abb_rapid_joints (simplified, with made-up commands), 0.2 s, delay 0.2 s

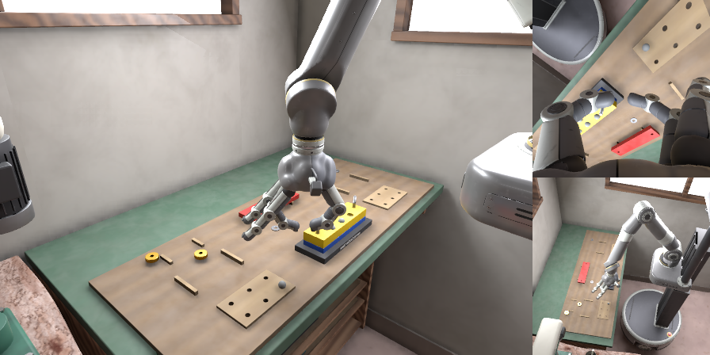R joints -11 33 20 127 -36 28 0, 422 205 112, 0 -1 -100, 67 74 0, 20, tips 0 -23 157, 30 117 163, 0 20 160, -30 120 161. Torso joints 825. Base. Camera -1 708 516, 67 -62 -40, -68 -73 0
MoveAbsJ [-11.2,33.3,20.5,127.0,-35.9,27.9,0.0], v10, fine, tool0;
g_MoveTo 19.8;
Set_thumb [0.0,-23.0,157.5];
Set_index [30.3,117.4,163.2];
Set_middle [0.0,20.1,159.8];
Set_ring [-30.3,119.6,161.5];
Set_torso [824.8];
Set_base [0.0,0.0,0.0];

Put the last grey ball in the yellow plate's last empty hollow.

MoveAbsJ [-24.2,40.6,17.1,120.9,-36.7,26.0,10.7], v300, fine, tool0;
g_MoveTo 19.9;
Set_thumb [0.0,-22.9,157.5];
Set_index [30.3,120.8,159.9];
Set_middle [0.0,20.0,159.5];
Set_ring [-30.3,122.7,158.4];
